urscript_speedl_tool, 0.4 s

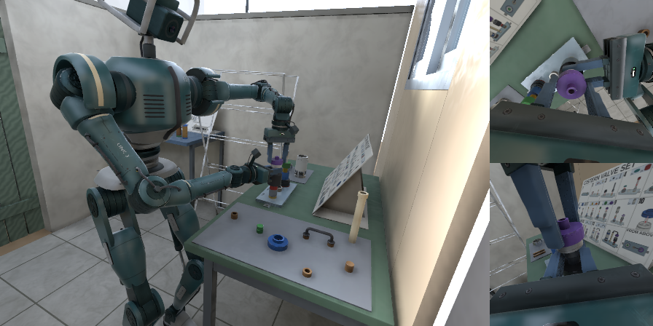R 146 325 931, 79 4 62, 62 0 -79, 25. L 144 286 930, 0 100 -1, -97 0 -22, 48. Base. Camera 458, 2 31 95, 100 -7 0

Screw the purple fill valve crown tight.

speedl(in_tool([0.000, 0.000, 0.000, 0.00, 0.00, 0.00]), a=5) # right
rq_move(254) # right
speedl(in_tool([0.000, 0.000, 0.001, 0.00, -0.01, 2.06]), a=5) # left
rq_move(166) # left
set_base([0.000, 0.000, 0.000])
